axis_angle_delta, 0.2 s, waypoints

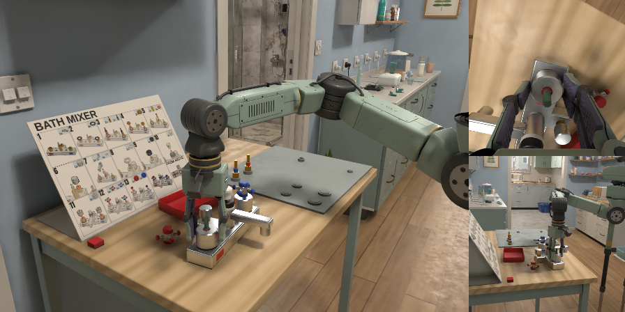R 728 144 68, 0 0 -100, 98 19 0, 52. Base. Camera 404 788 495, 35 -87 -34, -93 -38 0

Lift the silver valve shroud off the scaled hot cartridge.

position: 0.1 0.0 0.1; rotation: -0.10 -0.77 0.63 0.3; gripper: 1.0
base: 0.0 0.0 0.0
